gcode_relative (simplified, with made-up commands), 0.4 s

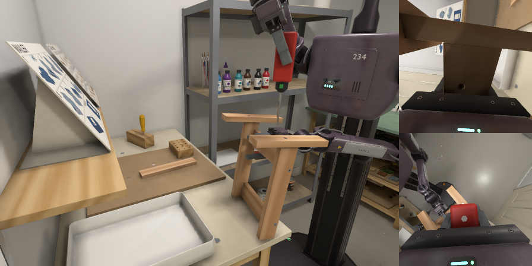R 508 9 546, -21 36 -91, 87 50 0, 42. L 455 -116 260, 93 -38 2, 1 -2 -100, 60. Base. Camera 1006 320 574, -57 -74 -36, -79 61 -1

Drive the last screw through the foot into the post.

T1 G91 G1 X0.0 Y0.0 Z0.0 A0.0 B0.0 C0.0 S31.7
T2 G91 G1 X4.1 Y-2.3 Z0.5 A0.0 B0.0 C0.0 S50.6
